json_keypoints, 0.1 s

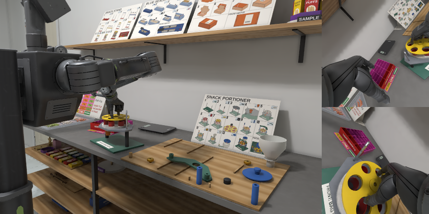R 505 58 159, 0 -5 -100, 97 24 -1, 41, tips 13 5 105, 13 79 106, 5 37 53, -9 35 47, -18 35 43. L 503 323 331, 0 0 -100, -92 39 0, 54, tips 13 6 104, 12 -85 105, 5 -36 62, -8 -34 55, -18 -32 50. Base. Camera -448 -795 420, 85 50 -16, 51 -86 1
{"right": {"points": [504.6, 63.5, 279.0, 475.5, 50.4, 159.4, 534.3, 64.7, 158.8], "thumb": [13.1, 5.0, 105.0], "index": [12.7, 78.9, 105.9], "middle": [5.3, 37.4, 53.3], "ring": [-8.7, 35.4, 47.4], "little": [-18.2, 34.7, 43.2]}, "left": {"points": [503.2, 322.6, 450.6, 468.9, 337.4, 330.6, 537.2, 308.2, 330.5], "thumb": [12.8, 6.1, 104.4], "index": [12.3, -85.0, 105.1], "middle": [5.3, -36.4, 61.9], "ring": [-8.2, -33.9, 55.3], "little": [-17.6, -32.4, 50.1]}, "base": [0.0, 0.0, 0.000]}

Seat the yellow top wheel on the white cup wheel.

{"right": {"points": [505.2, 63.2, 268.9, 483.5, 51.9, 149.2, 527.8, 62.7, 148.8], "thumb": [13.2, 15.9, 104.9], "index": [13.2, 68.4, 107.0], "middle": [5.2, 36.9, 54.0], "ring": [-8.4, 35.1, 47.5], "little": [-17.9, 34.8, 43.3]}, "left": {"points": [502.9, 322.2, 450.7, 468.6, 337.2, 330.7, 537.0, 307.9, 330.6], "thumb": [12.8, 6.2, 104.4], "index": [12.4, -85.0, 105.2], "middle": [5.3, -36.4, 61.3], "ring": [-8.2, -34.0, 55.4], "little": [-17.9, -32.9, 49.6]}, "base": [0.0, 0.1, 0.000]}
